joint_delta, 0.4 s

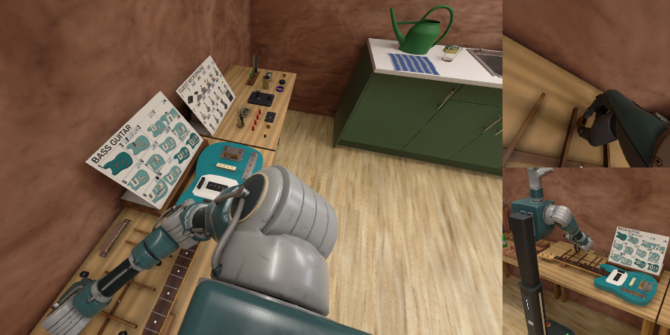R joints 39 9 -70 70 3 -68 78, 571 46 30, 0 0 -100, 98 -20 0, 4, tips 15 34 124, 15 61 125, 7 44 65, -10 41 58, -22 40 53. Torso joints 856. Base. Head -74 53. Camera 74 -73 769, 16 -58 -80, -96 -27 0

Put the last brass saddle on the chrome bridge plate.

R493599531671528386515496t502516494i503483494m500501497r500501498l500501498 T501 B500500500
